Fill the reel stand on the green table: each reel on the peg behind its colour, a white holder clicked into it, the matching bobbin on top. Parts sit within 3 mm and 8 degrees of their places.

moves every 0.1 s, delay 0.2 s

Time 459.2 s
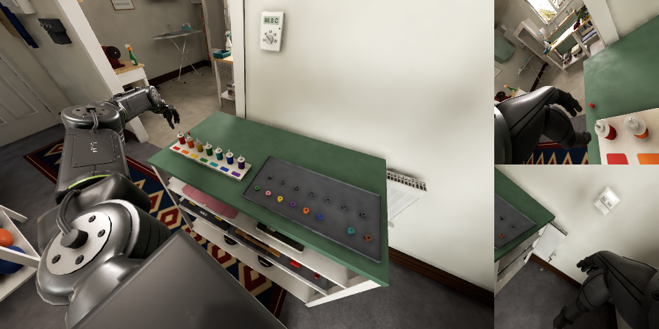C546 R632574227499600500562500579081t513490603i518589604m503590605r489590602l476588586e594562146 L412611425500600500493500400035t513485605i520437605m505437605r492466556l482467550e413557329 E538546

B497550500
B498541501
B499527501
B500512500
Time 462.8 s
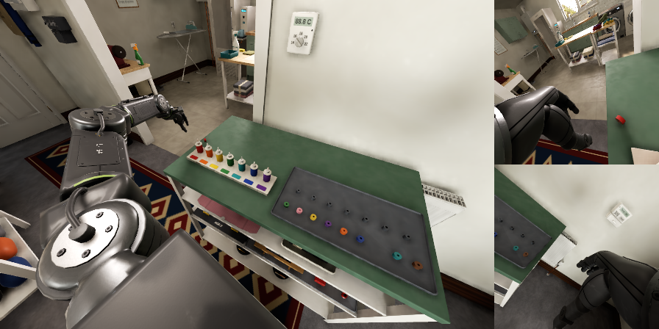C546 R633573227500600500562500579081t513490603i518589604m503590605r489590602l476588586e596562145 L426618427527596506509504400026t512488605i513436605m505464562r492466556l482467550e416559328 E538546

L527516503503490482500t501494499i501507499m500500499r500500498l500500499
L524516503503490484500t500499500i500502500m501500500r500500499l500500501
L521516502503491485500t500499500i500498500r499500500l500500501
L516515501502492487500r500500501l500500501
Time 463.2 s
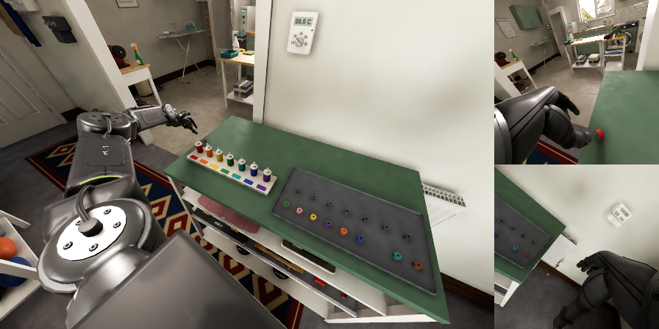C546 R633573227500600500562500579081t513490603i518589604m503590605r489590602l476588586e596562145 L436624428546588513523503403019t513484604i513440605m505464562r492466555l482467549e417562329 E538546

L510515500502494489500
L506513500501495491500
L502511499501496493500
L500507499
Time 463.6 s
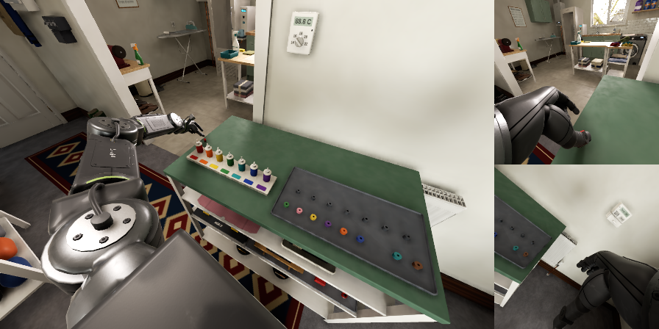C546 R633573227500600500562500579081t513490603i518589604m503590605r489590602l476588586e596562145 L442629429557579520532501405021t513485605i513437605m506464562r492466556l482467550e419565330 E538546

hold
hold
hold
hold
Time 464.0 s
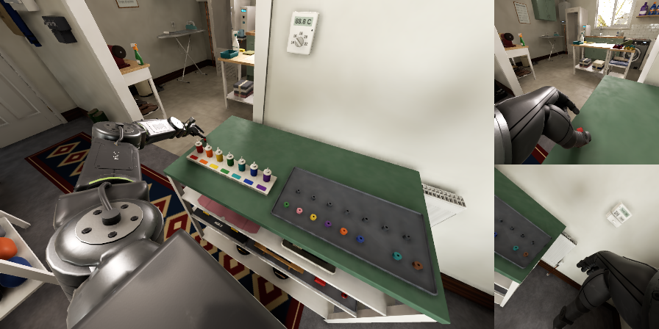C546 R633573227500600500562500579081t513490603i518589604m503590605r489590602l476588586e596562145 L443632429561577522534500406021t513485605i513437605m506464562r492466556l482467550e419568330 E538546

hold
hold
L499498499
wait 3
L500505499
L500511499
L501515499
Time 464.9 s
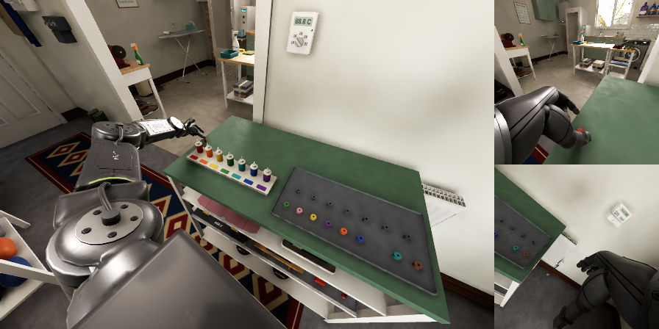C546 R633573227500600500562500579081t513490603i518589604m503590605r489590602l476588586e596562145 L442631429560577522534500406021t513485605i513437605m506464562r492466556l482467550e419568330 E538546

L501517499
L500516499
L500515498
L499510498
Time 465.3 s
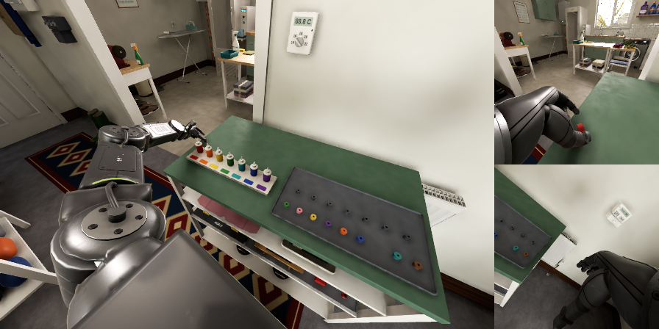C546 R633573227500600500562500579081t513490603i518589604m503590605r489590602l476588586e596562145 L443635429561577522534500406021t513484605i513437605m506464562r492466556l482467550e421572330 E538546

hold
L500501499
L500500499500501500500
hold
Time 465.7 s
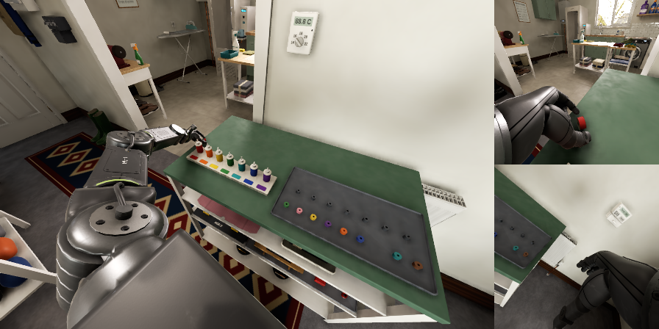C546 R633573227500600500562500579081t513490603i518589604m503590605r489590602l476588586e596562145 L442640429561577522534500406021t513484605i513437605m506464562r492466556l482467550e423575330 E538546

hold
hold
Lt500497500i500503500
Lt500494500i500505500
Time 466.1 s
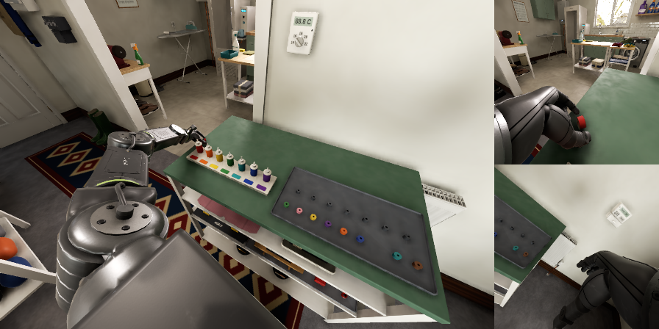C546 R633573227500600500562500579081t513490603i518589604m503590605r489590602l476588586e596562145 L443640429561577521534500406021t513484605i513437605m506464562r492466556l482467550e423576330 E538546

hold
Lt500495500i500505500
Lt500496500i500505500
Lt500496500i500505500
Lt500496500i500505500
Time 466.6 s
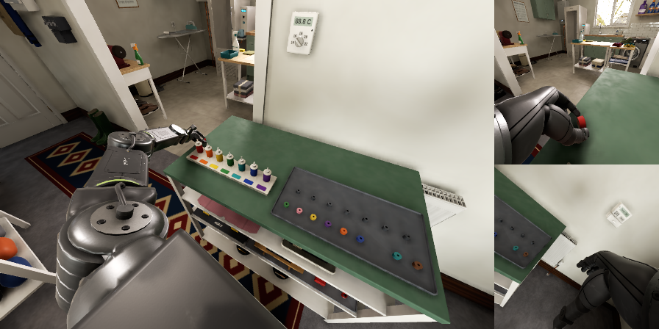C546 R633573227500600500562500579081t513490603i518589604m503590605r489590602l476588586e596562145 L443640429561577521534500406012t513478605i513442605m506464562r492466556l482467550e423576330 E538546

Lt500496500i500505500
Lt500499500i500502500
L500499499t500495498i501506498r500500499l500500499
Lt501490497i502510497m500500498r500500497l500500498
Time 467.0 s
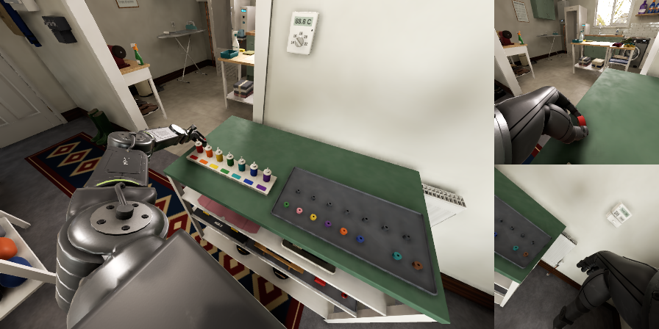C546 R633573227500600500562500579081t513490603i518589604m503590605r489590602l476588586e596562145 L443640429561577521534500406007t513475605i513446606m506464562r492466556l482467550e423576330 E538546

Lt501489497i502510497m500500497l501500498
L500498499t500489497i501510497l501500498
L500491499t501489497m500500497r500500498l501499498e495497498
L500482499m500500497r500500498e490491496
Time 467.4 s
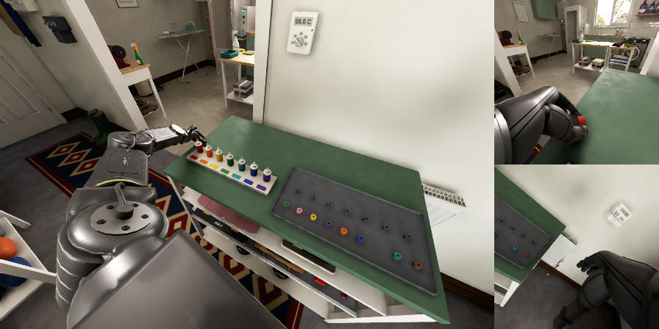C546 R633573227500600500562500579081t513490603i518589604m503590605r489590602l476588586e596562145 L443640429561577521534500406006t513475604i514448605m506464560r492466553l482467548e423576330 E538546

L500471499r500500498l500500498e485485494
L500464499m500500497r500500498l500500498e484480494
L499466499e487480495
L500472499m500500497r500500498l500500498
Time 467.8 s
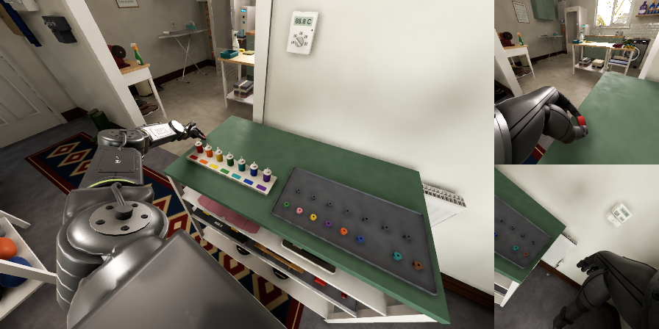C546 R633573227500600500562500579081t513490603i518589604m503590605r489590602l476588586e596562145 L443634429561577521534500406006t513475604i513448605m506464557r492466551l482467546e420573329 E538546

L500483499
hold
Lm500499499r500499499l500499499
hold
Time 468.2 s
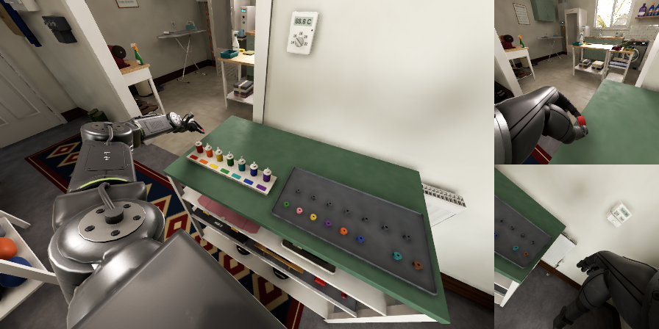C546 R633573227500600500562500579081t513490603i518589604m503590605r489590602l476588586e596562145 L443625429560577522534500406006t513475604i513448605m506464554r492466549l482467544e416567328 E538546

hold
L500494499501501502500
L500489499501501504500r499499499l500499499
L501482499500503507500
L501478499500503509500
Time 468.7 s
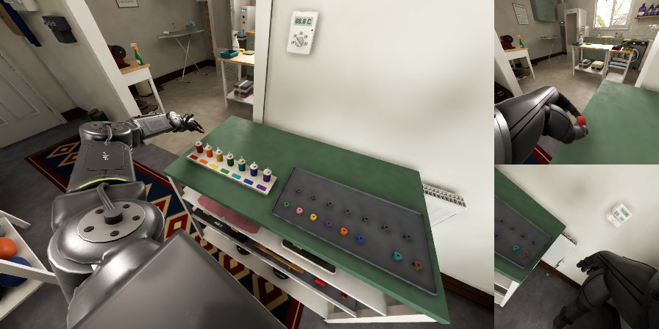C546 R633573227500600500562500579081t513490603i518589604m503590605r489590602l476588586e596562145 L443624429560577521533500406006t513475604i513448605m506463553r492466548l482466543e416567328 E538546

L501472499500505512500
L501469498500505514500
L500467492500506515500
L498469485500506516500
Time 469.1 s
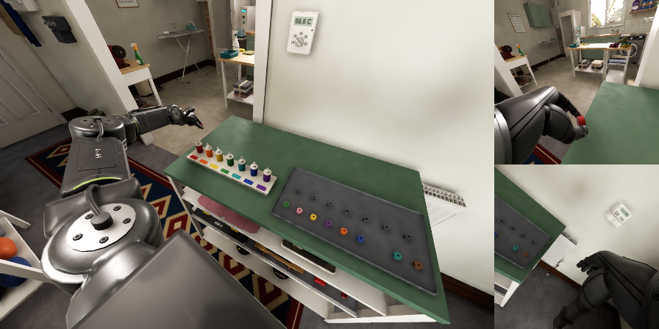C546 R633573227500600500562500579081t513490603i518589604m503590605r489590602l476588586e596562145 L443617429551584519529504404006t513475604i513448605m506463553r491465547l482465543e415563327 E538546

L496476476500507517500
L495485468500507518500
L494492464500507518500
L494495462499507518500
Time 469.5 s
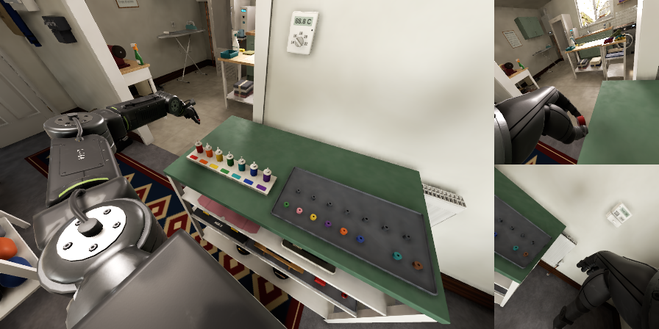C546 R633573227500600500562500579081t513490603i518589604m503590605r489590602l476588586e596562145 L441608424535592516520509403006t513475604i513448605m506463553r491465547l482465543e410559324 E538546

L494497461499507517500
L495499461499507517500
L495500461499507517500
L494500461499507518500
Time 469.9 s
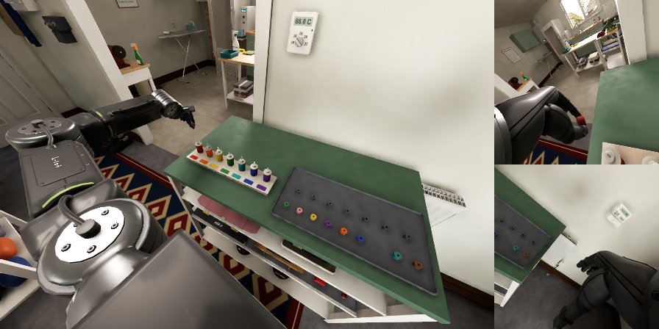C546 R633573227500600500562500579081t513490603i518589604m503590605r489590602l476588586e596562145 L439606411516598514511513401006t513475604i513448605m506463553r491465547l482465543e402558315 E538546

L494500460499507518500e485501478
Re500503501 L494501460499507518500e486502478
L494501461499507517500
L494502461498507517500
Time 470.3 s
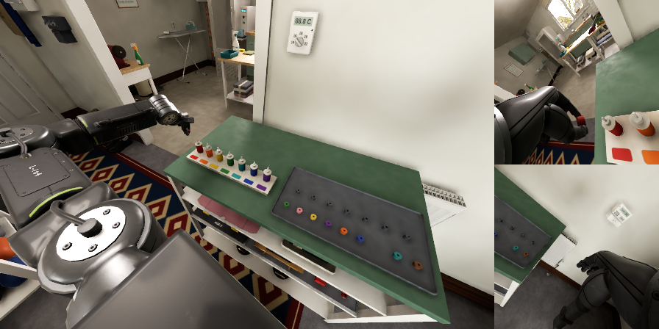C546 R633573227500600500562500579081t513490603i518589604m503590605r489590602l476588586e596562145 L436606400498599514501514401006t513475604i513448605m506463553r491465547l482465543e396557308 E538546

L494505461498507517500
L494508462498507518500
L495515467498507518500
L497522474499507518500
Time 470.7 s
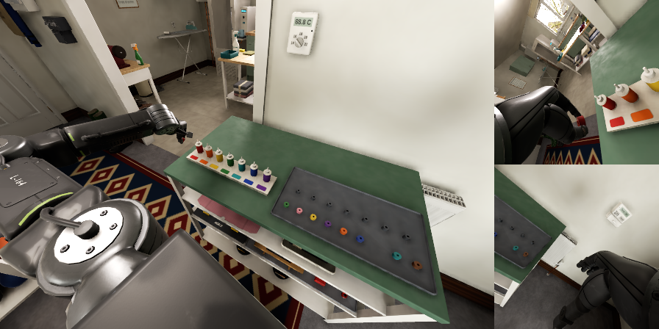C546 R633573227500600500562500579081t513490603i518589604m503590605r489590602l476588586e597563145 L433607385477596515490513401006t513475604i513448605m506463553r491465547l482465543e392557300 E538546

L499531483499507518500
L501536492499507518500
L501539497498507517500
L502540499499507517500
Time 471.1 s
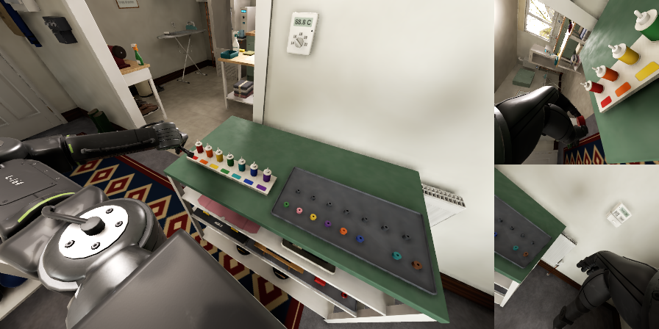C546 R633573227500600500562500579081t513490603i518589604m503590605r489590602l476588586e597563146 L432615377458589518479509403006t513475604i513448605m506463553r491465547l482465543e391556298 E538546

L502538499499507516500
L502535498500506515500
L501529498500505513500
L501525498500504511500
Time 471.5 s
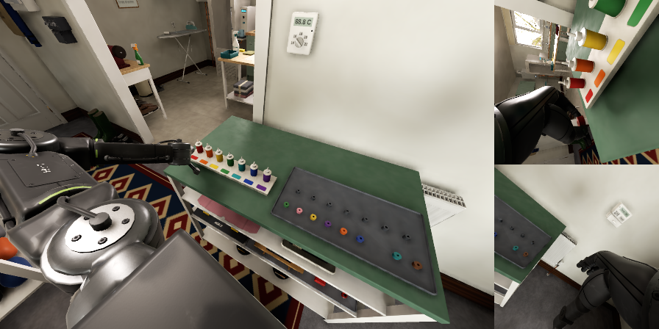C546 R633573227500600500562500579081t513490603i518589604m503590605r489590602l476588586e596563145 L432628377442579521470503405006t513475604i513448605m506463553r491465547l482465543e395557306 E538546

L500519499500503509500
L500514499500503507500
L500508499
hold
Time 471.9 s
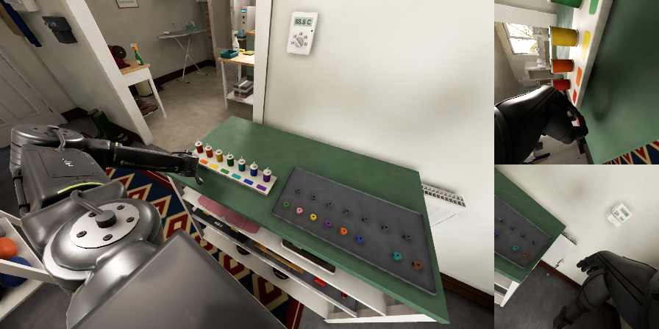C546 R633573227500600500562500579081t513490603i518589604m503590605r489590602l476588586e596563145 L432637377433571524465499406006t513475604i513448605m506463553r491465547l482465543e400559313 E538546

hold
hold
L499503499
L499507500
L499509500
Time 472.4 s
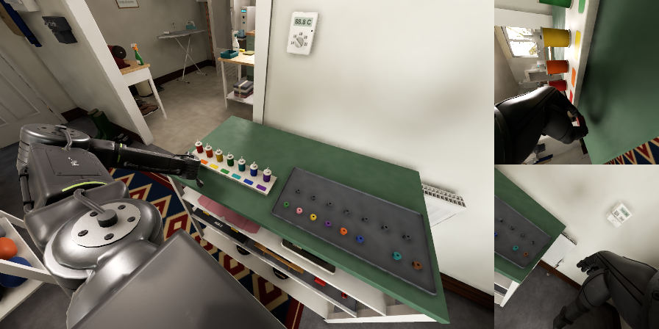C546 R633573227500600500562500579081t513490603i518589604m503590605r489590602l476588586e596563145 L432638377432569525464498407006t513475604i513448605m506463553r491465547l482465543e401560314 E538546

L499508500
L499505499
L500503498
hold
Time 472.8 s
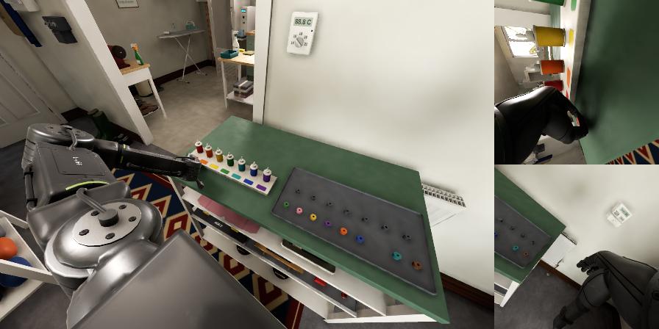C546 R633573227500600500562500579081t513490603i518589604m503590605r489590602l476588586e596563145 L432641377432569525464498407006t513475604i513448605m506463553r491465547l482465543e402561316 E538546

L500501499
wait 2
Lt500492498i501508498r500499500
Lt500497499i500503499
Lt500501500i500499500r500501500
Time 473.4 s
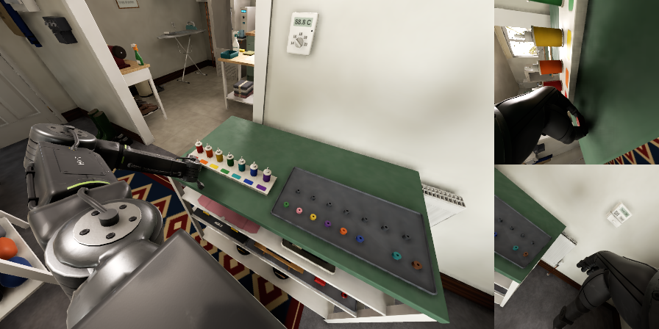C546 R633573227500600500562500579081t513490603i518589604m503590605r489590602l476588586e596563145 L432641377432569525464498407006t513474604i513448605m506463553r491465547l482465543e402561316 E538546

Lt500501500r500501500
Lt500501500i500498500
Lt500502500i500497500
Lt500505500i500492500m500500501r500500501l500500501
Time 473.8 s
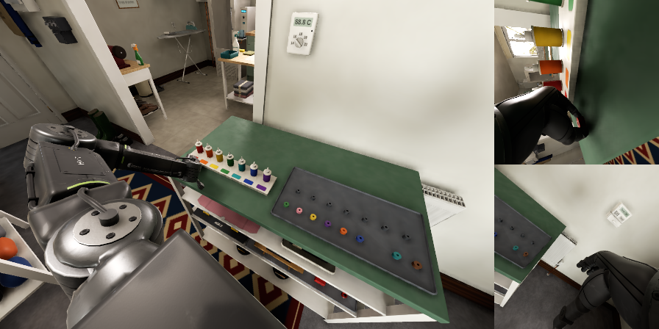C546 R633573227500600500562500579081t513490603i518589604m503590605r489590602l476588586e596563146 L432641377432569525464498407009t513477605i513447605m506463553r491465547l482465543e402561316 E538546

Lt500508500i500489500m500502503r500502502
Lt500505500i500488500m499501506r500501505l501502504
Li500490500m499500507r500501504l501503504
L500499500i500493500m500500505l501502505
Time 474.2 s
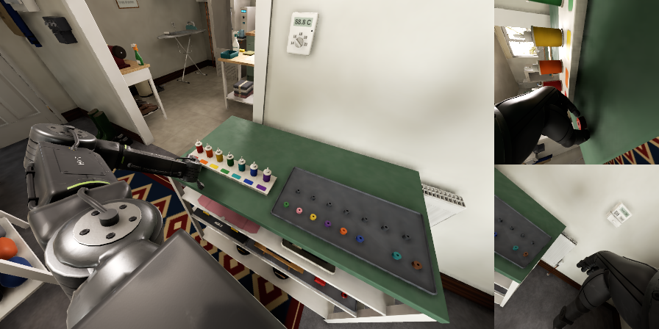C546 R633573227500600500562500579081t513490603i518589604m503590605r489590602l476588586e596563145 L432641377432569525464498407015t512481605i513443605m506463554r491466548l481465543e402561316 E538546

L503493498i501495501m500500504r500500502
L507486497i501498501m500500502r500500502
L507475496i500503501l500500501
L505468497i500505500r500500502l500500501
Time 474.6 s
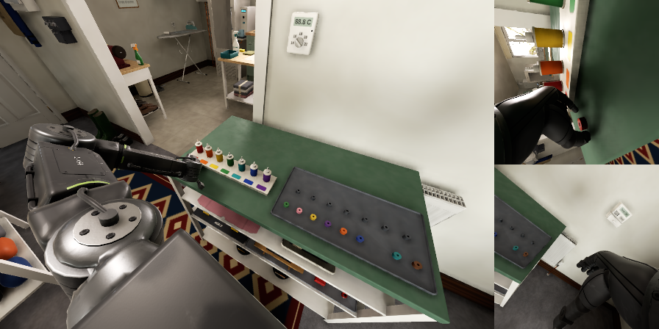C546 R633573227500600500562500579081t513490603i518589604m503590605r489590602l476588586e596563145 L432640377432569525464498407023t512484605i513432605m505464562r492467553l482467549e402561316 E538546

L502468498i499505500
L501474499i500503500
L499484499
hold
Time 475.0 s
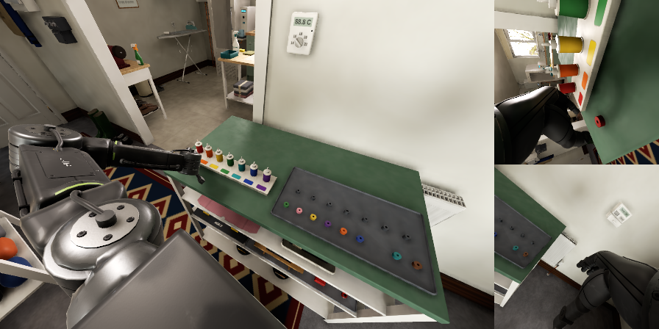C546 R633573227500600500562500579081t513490603i518589604m503590605r489590602l476588586e596563145 L434631376432569524464498407020t512484605i512437606m505464562r492467555l482467550e400559313 E538546

hold
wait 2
Lt500503501i500496501m500500504
Lt500511501i502488501m499496518
Lt500520500i505479500m498477536
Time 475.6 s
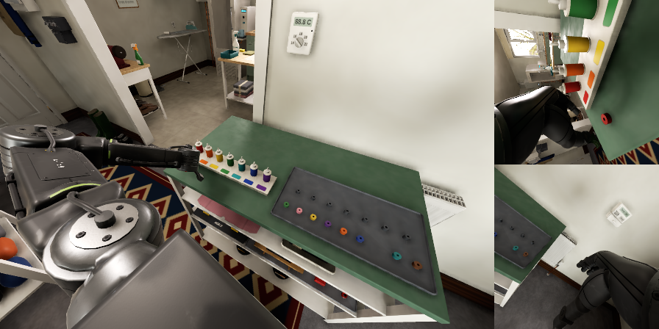C546 R633573227500600500562500579081t513490603i518589604m503590605r489590602l476588586e596563145 L434628376432569524464498407020t512484605i513437606m505464562r492467555l482467550e398558311 E538546

Lt500523498i504480498m499456538
Li505485497m501455524
Lm502466508
Lt500504499m501483500
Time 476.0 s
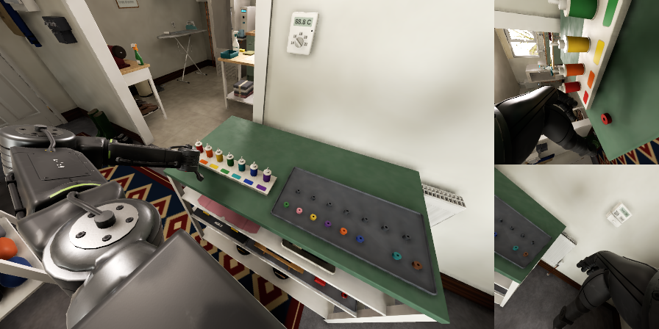C546 R633573227500600500562500579081t513490603i518589604m503590605r489590602l476588586e596563145 L434628376432569524464498407066t512504605i517416606m504435603r492467555l482467550e398558311 E538546

hold
Lt500494501i501500500m500503500
L499500500499499497500t500488501i501506500m500510500
L498500500499498494500t500488501i501510500m500512500e497501494
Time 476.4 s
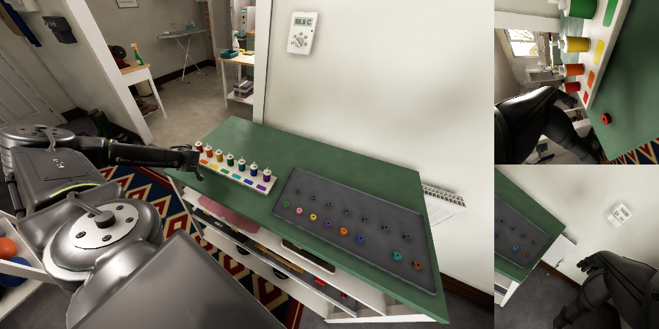C546 R633573227500600500562500579081t513490603i518589604m503590605r489590602l476588586e596563145 L434628376432569524464498407080t512511603i519414605m505411605r492467555l482467550e398558311 E538546

L497501500498497491500t500488500m500512500
L496502500498497489500t500488500i500509499m500512500
L495502500497497487500t500487500i500511500m500512500
L494502500497496485500t500494500i500512500m500512500
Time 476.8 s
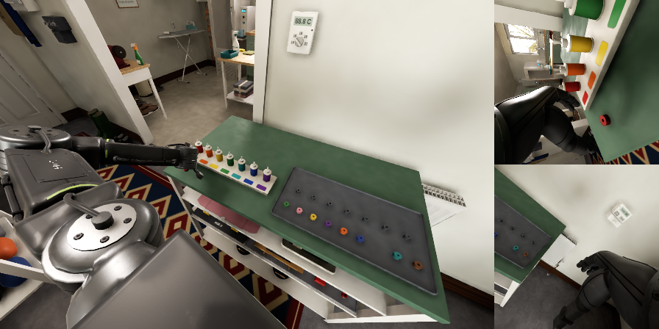C546 R633573227500600500562500579081t513490603i518589604m503590605r489590602l476588586e596562145 L434628376437574522466499406059t512496605i520424606m505425605r492467555l482467550e397558310 E538546

L493502501496496483500t500495500i500505500m500505500
L493503501496495481500t500497500i500505500m500504500
L493504501495495480500t500497500e490500485
L493504500495495479500t501500500i500501500m500501500
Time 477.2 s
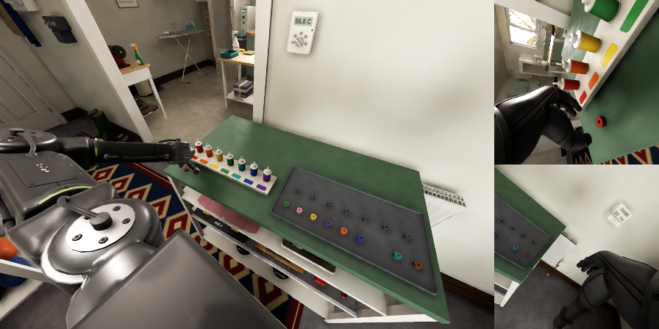C546 R633573227500600500562500579081t513490603i518589604m503590605r489590602l476588586e597562145 L433629376450585516470500405038t512487605i520435605m505436605r492467555l482467550e395557306 E538546

L494504500496495480500t501495499i499503499m500504499
L494505500496496481500t500499500i500501500m500501500
L495505501496496482500t500495500i500503500m500502500
L496504501497496484500t499500500i500500501m500499500
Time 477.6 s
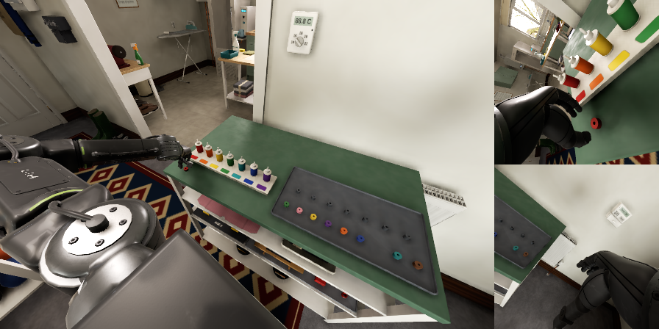C546 R633573227500600500562500579081t513490603i518589604m503590605r489590602l476588586e597562145 L431631376471596508476501403032t513483604i520438605m505439605r492467555l482467550e392556301 E538546

L497503500497496486500m500499500
L497503500498497487500t500502500i500499500
L498503499498497489500
L498503500498498491500
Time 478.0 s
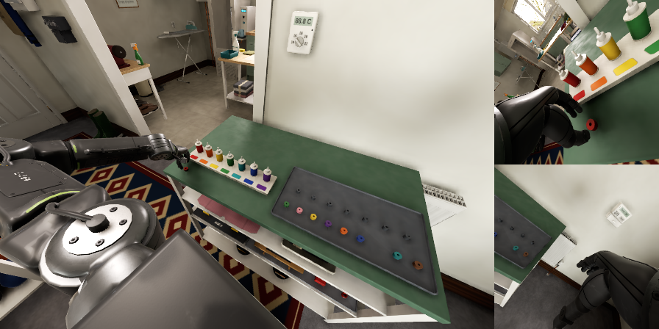C546 R633573227500600500562500579081t513490603i518589604m503590605r489590602l476588586e597562145 L431633377488599503481501402030t512482604i520439606m505439605r492467555l482467550e391556298 E538546

hold
L499500500499499497500
hold
L500499499
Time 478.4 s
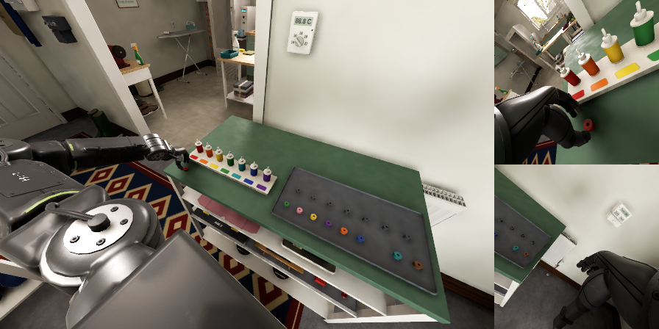C546 R633573227500600500562500579081t513490603i518589604m503590605r489590602l476588586e597562145 L431634377499600500483500401031t513483604i520439605m505439605r492467555l482467550e391556298 E538546

hold
L500501499
L500506500
L501512500
L501516500
